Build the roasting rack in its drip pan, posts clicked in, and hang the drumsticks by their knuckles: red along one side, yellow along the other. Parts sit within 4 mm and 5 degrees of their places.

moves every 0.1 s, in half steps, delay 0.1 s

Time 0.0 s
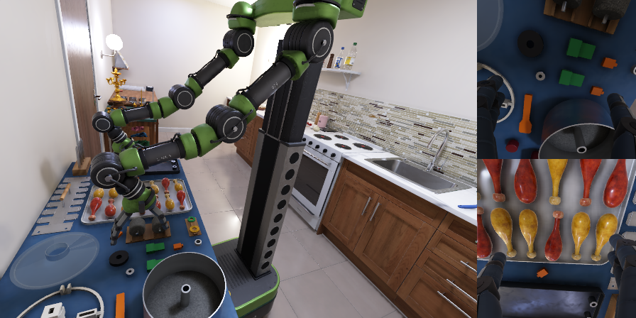C522 R384625479500600501414500448126t500425646i512574647m488574647e438539511 L441625384500600500586500552126t500575645i512426647m488426647e495539417

R504498502 L504498502
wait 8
R500496504t500501500i500499500m500499500 L502496498
R487490511492506501500t500509500i500491500m500491500 L506490476494496504500
R469484520484512503500t500512500i500488500m500488500 L511484451486492505500
R450474533474520506500t500511499i500489499m500489499 L523478419475486508500
R437466544467526508500t500510499i500490499m500490499 L539472400467480512500
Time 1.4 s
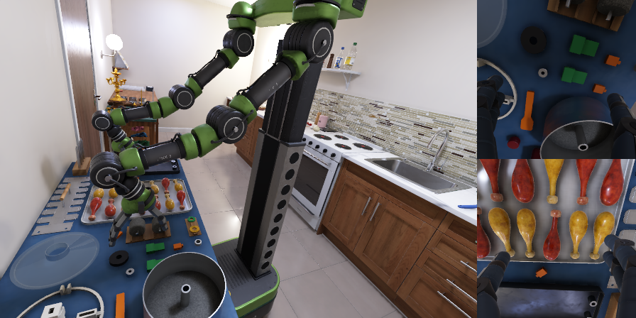C522 R382625479500600497413498450115t500433646i512565647m488565647e438539513 L441625381499600498585502553126t500575645i512426647m488426647e496540416

R430460551463530510500t500511500i500489500m500489500 L557468396463478516500
R430456555459532509500t500512500i500488500m500488500 L575464399459476517500
R430452557459532511500t500512500i500488499m500488499 L592458410459476517500
R432450560459532511500t500512495i500488494m500488494 L604454419459474517500
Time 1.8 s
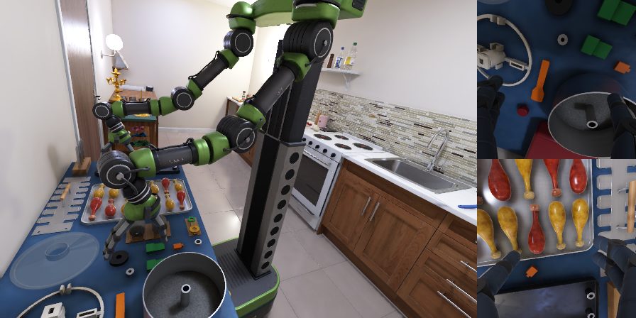C522 R371619486493598479407486465088t500447646i512552647m488552647e437542523 L448620364493597479578519560126t500575645i512426647m488426647e507547417

R434448560459532511500t500512490i500487489m500487489 L613446429459474515500
R436448560459532511500t500513485i500487486m500487486 L620442440461476515500
R440448560459532513500t500512489i500489490m500489490 L624438448463476514500
R440446560459532513500t500511493i500490494m500490494 L625436456465476514500
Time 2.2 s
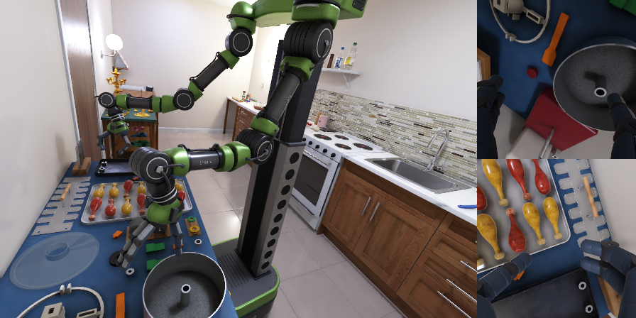C522 R360611495483590460404475487054t500463636i512534636m488534636e436545533 L464612351489589457566539564126t500575645i512426647m488426647e523557423

R444446560459532513500t500510498i500491498m500491498 L627434462465476514500
R444444560459532513500t500506499i500494499m500494499 L627434466467476512500
R446444561459532513500t500505500i500495500m500495500 L626432468467478512500
R446444561459532513500t500504498i500498499m500498499 L626432468467478512500
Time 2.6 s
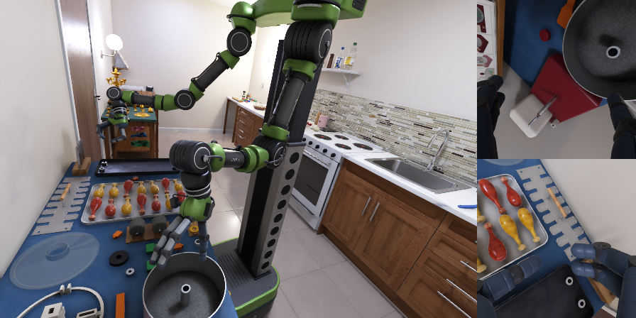C522 R350603504468577445406468510031t500475630i512524630m488524630e437546542 L484602344489579439554556563126t500575645i512426647m488426647e536563432

R448444561459532513500t500512494i500492497m500492497 L628432471467478512500
R448444561461532513500t500504498i500497499m500497499 L628432473467478512500
R450444561461532513500t500509496i500493498m500493498 L628430473467478512500
R450442559461532513500t500495504i500502502m500502502 L628430475467478512500
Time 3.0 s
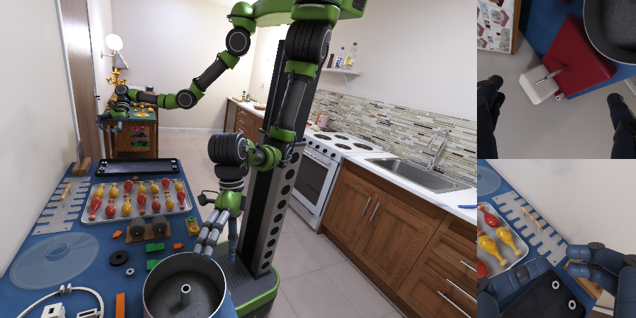C522 R340594513453561437412467533017t500484626i512518629m488518629e437546549 L504591339492566426543570557126t500575645i512426647m488426647e546565441

R450442559459532513500 L626430474467478512500
R450442559459534513500 L626430476467478510500
R452442559459534513500 L626430476467478510500
R452442559461534513500t500499500 L628430478467478510500
